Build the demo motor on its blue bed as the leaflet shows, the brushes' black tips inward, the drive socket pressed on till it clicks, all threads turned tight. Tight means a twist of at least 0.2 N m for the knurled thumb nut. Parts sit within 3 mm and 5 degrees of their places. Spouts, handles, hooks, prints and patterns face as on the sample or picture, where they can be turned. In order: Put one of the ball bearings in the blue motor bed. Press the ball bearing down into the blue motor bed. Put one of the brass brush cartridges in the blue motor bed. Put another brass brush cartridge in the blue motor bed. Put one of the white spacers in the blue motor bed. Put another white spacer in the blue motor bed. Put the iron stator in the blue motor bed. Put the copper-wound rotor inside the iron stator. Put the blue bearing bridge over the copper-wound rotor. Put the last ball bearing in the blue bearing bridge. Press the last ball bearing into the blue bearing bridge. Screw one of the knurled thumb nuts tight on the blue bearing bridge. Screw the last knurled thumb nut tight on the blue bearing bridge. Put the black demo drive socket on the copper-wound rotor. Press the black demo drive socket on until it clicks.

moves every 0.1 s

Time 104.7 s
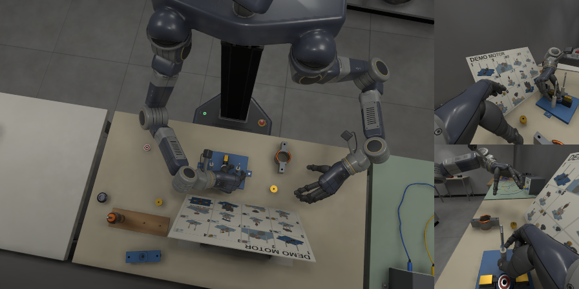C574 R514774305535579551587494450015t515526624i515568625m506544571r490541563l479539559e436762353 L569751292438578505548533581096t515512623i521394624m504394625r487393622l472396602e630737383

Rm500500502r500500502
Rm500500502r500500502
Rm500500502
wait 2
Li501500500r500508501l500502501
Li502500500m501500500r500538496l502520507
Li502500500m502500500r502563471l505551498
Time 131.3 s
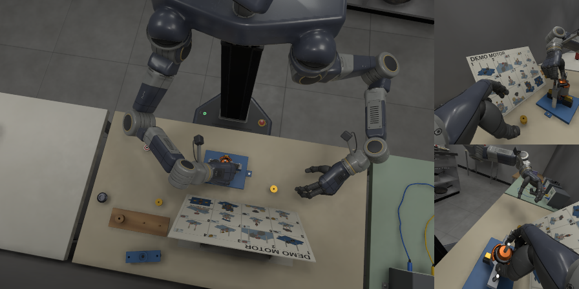C574 R503760308506593536599500484029t516516625i516576626m507544568r490543559l478540554e428747342 L570751292438578505548532582072t515497625i523410625m506410626r490459566l479461560e634729384

R499499502m500499505r500499503l500499502
R499493502l500500502
R499487501m500500503r500500502
R500484501r500500502
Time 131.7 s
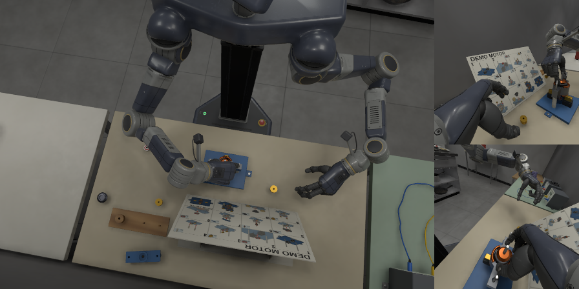C574 R503756308506593536599500484028t516517625i516576626m507544573r490542562l478540556e428746341 L570751292438578505548532582072t515497625i523410625m506410626r490459566l479461560e634729384

R500485501m500500502r500500502l500500502
R499491501r500500502
hold
Rr500499501l501500501
Rr500499501l501500501
Rt499505500i499495500r500498502l501499502
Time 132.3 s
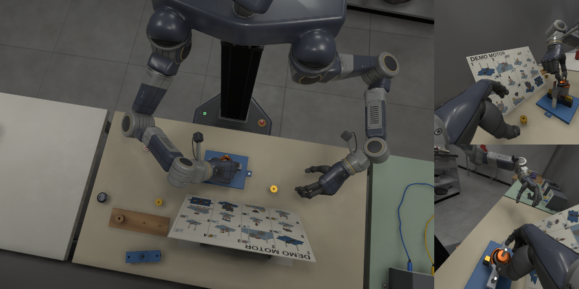C574 R503753308506593536599500484028t516517625i516576626m506543574r490542564l478540558e428744339 L570751292438578505548532582072t515497625i523410625m506410626r490459566l479461560e634729384

R499499502t500513500i500488500
Rt500512500i500487500
Rt500512500
Rt499504500i500494500
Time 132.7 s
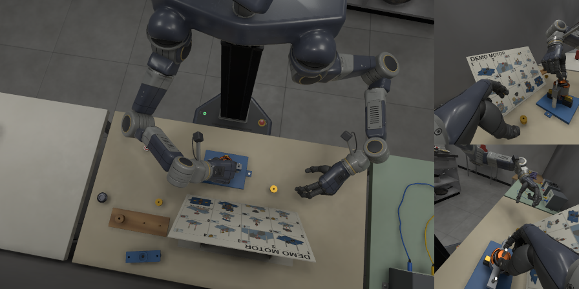C574 R503753308506593536599500484010t515528625i515564626m507543574r490540566l479539560e428744339 L570751292438578505548532582072t515497625i523410625m506410626r490459566l479461560e634729384

Rt499504500
Rt500503499i500495499
Rt501508498i501492498m500500498r500500498l500500498
Rt500501500i500500499m499500500r500501500l500501500
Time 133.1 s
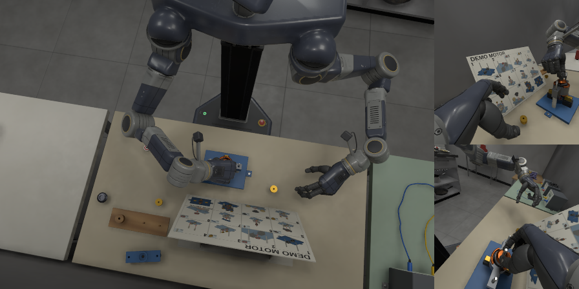C574 R503753308506593536599500484002t515534624i516558625m507543574r490540566l479539560e428744339 L570751292438578505548532582072t515497625i523410625m506410626r490459566l479461560e634729384

Ri500503501m500500501r500500501l500500501
Rr500500501l500500501
hold
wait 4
R499500501
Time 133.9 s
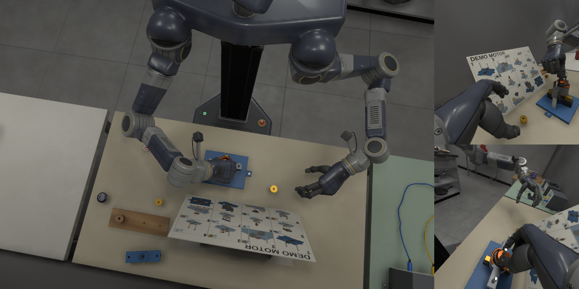C574 R503753308506593536599500484003t515534625i516560626m507543575r490540566l479539560e428744339 L570751292438578505548532582072t515497625i523410625m506410626r490459566l479461560e634729384

R499505501
R499509502
R499509502
R499508501
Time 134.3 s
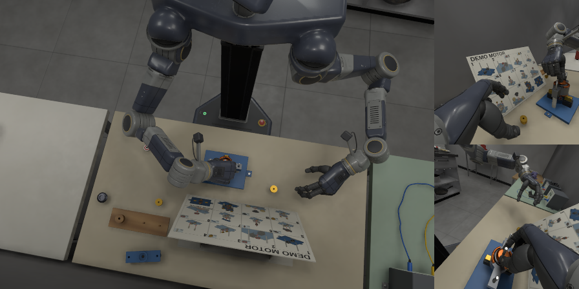C574 R503756308506593536599500484002t515534625i516560626m507543575r490540566l479539560e428746340 L570751292438578505548532582072t515497625i523410625m506410626r490459566l479461560e634729384

R499507501
R499505501
R499504501
hold
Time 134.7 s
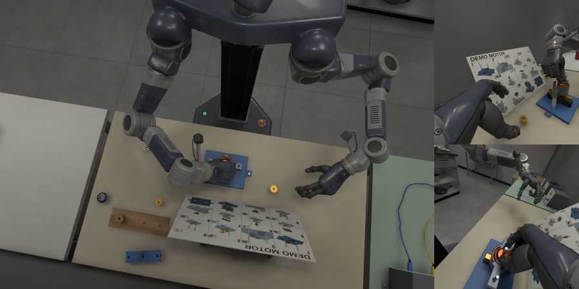C574 R503757308506593535599500484002t515534624i516560626m507543575r490540566l479539560e428747341 L570751292438578505548533582072t515497625i523410625m506410626r490459566l479461560e634729384

Ri499500499
hold
R499502502t500497500i499503499
R500497502
R500489502t499496500i499503500
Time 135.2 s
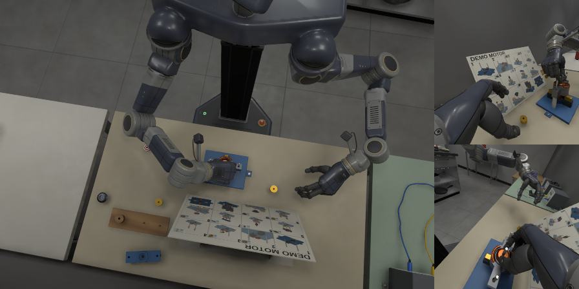C574 R503757308506593536599500484006t515532624i515562625m507543575r490540566l479539560e428747341 L570751292438578505548532582072t515497625i523410625m506410626r490459566l479461560e634729384

R499475502e497487491
R499466501499501500500t500499500i500500501e497481487
R499471501t500501500e499484489
R500481502e500490493
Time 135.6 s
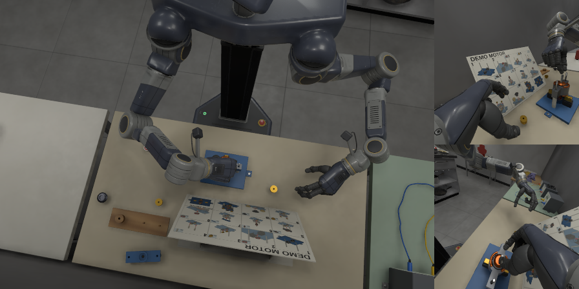C574 R503745308506594535598500483007t515531624i515562626m507543575r490540566l479539560e427740336 L570751292438578505548532582072t515497625i523410625m506410626r490459566l479461560e634729384

R500491502
R499497501
hold
hold
hold
